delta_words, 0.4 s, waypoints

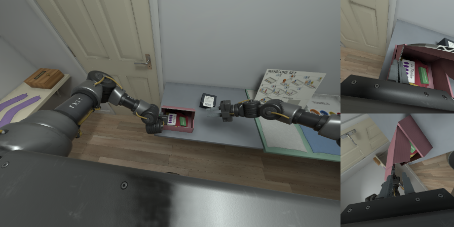R 229 557 382, -81 52 26, 34 79 -51, 26. L -60 650 433, 10 61 79, 99 -3 -11, 2. Base. Head 8 56. Camera 801, 0 83 56, 100 0 0

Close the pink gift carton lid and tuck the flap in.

R left 31 up 4 away 3 tipnear 15 ccw 1 tipleft 29 L left 1 tipaway 0 close 1 B500500500 E500500
